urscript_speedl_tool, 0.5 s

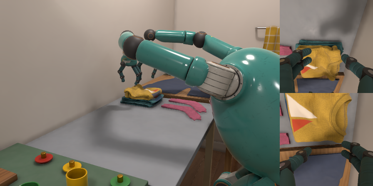R 38 275 1460, -9 100 5, -90 -10 42, 67, tips 0 -43 146, 12 42 147, -12 42 147. L -55 276 1290, 3 98 17, -90 -5 43, 67, tips 0 43 145, 12 -41 147, -12 -42 146. Base. Camera 425, 0 26 97, 100 1 0

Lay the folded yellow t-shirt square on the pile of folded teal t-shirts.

speedl(in_tool([0.000, 0.000, 0.000, 0.00, 0.00, 0.00]), a=5) # right
rq_move(118) # right
set_thumb([0.000, 0.000, 0.000]) # right
set_index([0.000, 0.000, 0.000]) # right
set_middle([0.000, 0.000, 0.000]) # right
speedl(in_tool([-0.021, -0.066, -0.002, -0.24, 0.14, 0.02]), a=5) # left
rq_move(152) # left
set_thumb([0.000, -0.020, -0.002]) # left
set_index([0.000, 0.016, -0.001]) # left
set_middle([0.000, 0.015, -0.001]) # left
set_base([0.000, 0.000, 0.000])
